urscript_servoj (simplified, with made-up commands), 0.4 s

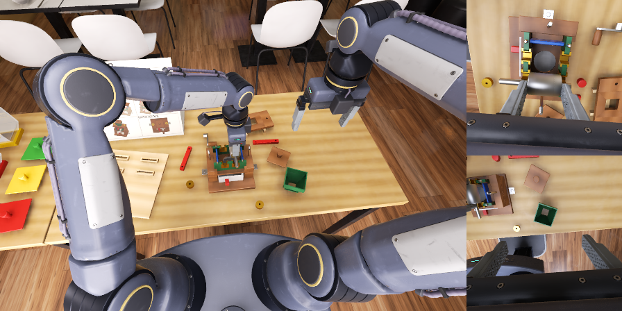R joints 7 0 15 102 -20 81 12, 365 -256 332, 0 0 -100, 0 -100 0, 110. L joints -25 49 17 87 -33 63 -32, 443 -58 160, 0 1 -100, 100 1 0, 49. Torso joints 494. Base. Camera 42 -9 734, 53 -6 -84, -11 -99 0
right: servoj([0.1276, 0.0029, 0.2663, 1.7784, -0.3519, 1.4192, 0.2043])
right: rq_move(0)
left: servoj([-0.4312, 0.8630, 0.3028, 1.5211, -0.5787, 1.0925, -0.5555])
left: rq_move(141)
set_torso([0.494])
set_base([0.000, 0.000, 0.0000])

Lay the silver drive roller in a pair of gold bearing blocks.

left: servoj([-0.4279, 0.8646, 0.3009, 1.5256, -0.5809, 1.0858, -0.5563])
left: rq_move(164)
set_base([0.000, 0.000, 0.0001])
